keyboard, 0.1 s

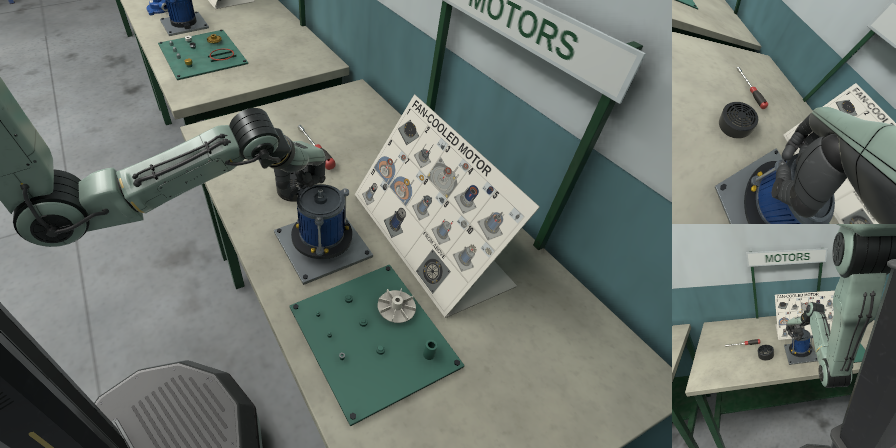R -85 695 768, 0 100 0, 58 0 82, 1, tips 22 42 129, 24 71 131, 8 52 84, -13 49 76. Base. Camera 835, 0 72 69, 100 0 0

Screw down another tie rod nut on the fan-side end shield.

> q8 x1
